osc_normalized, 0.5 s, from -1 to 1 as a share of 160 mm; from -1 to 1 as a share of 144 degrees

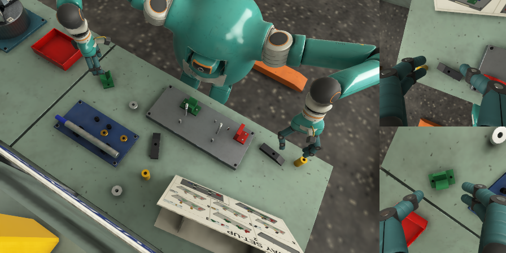R 319 -380 982, -11 7 -99, 86 51 -6, 64, tips 0 -42 145, 12 40 147, -12 40 147. L 398 396 1039, 32 16 -93, 9 -99 -14, 56, tips 0 38 145, 12 -36 146, -12 -36 146. Camera 803 106 1766, -43 -7 -90, -36 93 9

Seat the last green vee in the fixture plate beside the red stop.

[-0.061, 0.019, -0.020, 0.033, 0.000, 0.055, -0.02, 0.000, 0.000, 0.000, 0.000, 0.000, 0.000, 0.000, 0.000, 0.000, 0.000, 0.000, 0.000, 0.000, 0.000, 0.000, 0.10, 0.000, 0.000, 0.000, 0.000, 0.000, 0.000, 0.000, 0.000, 0.000]
